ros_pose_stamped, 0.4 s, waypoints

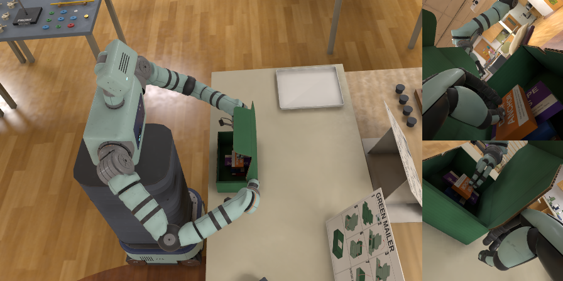R 529 -195 108, 4 13 -99, 26 95 14, 8, tips 12 29 104, 18 50 105, 3 49 105. L 474 6 68, 6 -50 -86, -9 86 -51, 5, tips 13 -32 103, 17 -50 105, 3 -49 105. Base. Camera 549 -963 1519, -11 58 -80, 99 4 -11
right_pose: {position: {x: 0.5293, y: -0.1954, z: 0.1076}, orientation: {x: 0.134, y: 0.989, z: 0.068, w: 0.012}}
right_gripper: {position: 0.0080}
right_thumb: {thumb_x: 0.0125, thumb_y: 0.0289, thumb_z: 0.1042}
right_index: {index_x: 0.0176, index_y: 0.0496, index_z: 0.1054}
right_middle: {middle_x: 0.0034, middle_y: 0.0494, middle_z: 0.1055}
left_pose: {position: {x: 0.4744, y: 0.0065, z: 0.0682}, orientation: {x: -0.051, y: 0.963, z: -0.262, w: 0.017}}
left_gripper: {position: 0.0047}
left_thumb: {thumb_x: 0.0131, thumb_y: -0.0322, thumb_z: 0.1028}
left_index: {index_x: 0.0175, index_y: -0.0499, index_z: 0.1055}
left_middle: {middle_x: 0.0031, middle_y: -0.0492, middle_z: 0.1054}
base: {forward: 0.0000, left: 0.0000, turn_left: 0.000}

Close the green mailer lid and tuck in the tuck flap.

right_pose: {position: {x: 0.4956, y: -0.1547, z: 0.1364}, orientation: {x: 0.191, y: 0.981, z: 0.024, w: 0.002}}
right_gripper: {position: 0.0082}
right_thumb: {thumb_x: 0.0124, thumb_y: 0.0285, thumb_z: 0.1045}
right_index: {index_x: 0.0177, index_y: 0.0498, index_z: 0.1055}
right_middle: {middle_x: 0.0034, middle_y: 0.0496, middle_z: 0.1057}
left_pose: {position: {x: 0.4744, y: 0.0054, z: 0.0564}, orientation: {x: -0.051, y: 0.964, z: -0.260, w: 0.016}}
left_gripper: {position: 0.0335}
left_thumb: {thumb_x: 0.0112, thumb_y: -0.0031, thumb_z: 0.1055}
left_index: {index_x: 0.0175, index_y: -0.0500, index_z: 0.1047}
left_middle: {middle_x: 0.0032, middle_y: -0.0494, middle_z: 0.1055}
